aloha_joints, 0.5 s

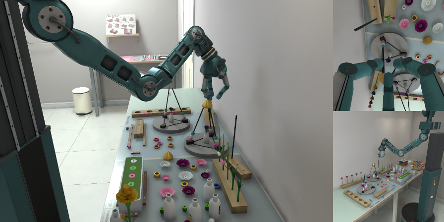R joints -44 44 87 -28 -98 -134, 504 357 303, 3 15 -99, -98 19 -1, 21, tips 0 -19 152, 16 9 152, -16 9 153. Torso joints 775. Base. Camera 498 -627 620, -17 92 -36, 98 17 -3
[-0.768, 0.760, 1.521, -0.481, -1.705, -2.336, 0.14, 0.000, -0.019, 0.152, 0.016, 0.009, 0.152, -0.016, 0.009, 0.153, 0.775, 0.000, 0.000, 0.000]

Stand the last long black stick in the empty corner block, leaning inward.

[-0.664, 0.996, 1.129, -0.352, -1.504, -2.654, 0.14, 0.000, -0.019, 0.153, 0.017, 0.009, 0.153, -0.017, 0.009, 0.153, 0.775, 0.000, 0.000, 0.000]
